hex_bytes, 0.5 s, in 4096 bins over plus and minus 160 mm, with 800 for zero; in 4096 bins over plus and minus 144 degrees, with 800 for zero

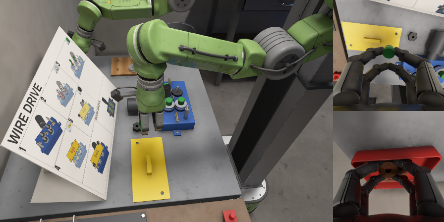R -341 609 797, -43 90 -3, 8 0 -100, 16, tips 20 -15 145, 18 17 145, -18 13 144, -18 -13 145. L -17 510 413, -1 100 0, -21 0 98, 13, tips 18 15 145, 18 -14 145, -18 -5 142, -18 4 142. Base. Camera 635, 4 74 67, 100 -6 0

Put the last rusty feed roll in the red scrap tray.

7FA7FE8007FD8017F9D9582A6828D57CDA4F99B7CDA1B9817CD5D798F800800800800800800FFF800800800800800800800800800800800800800800800
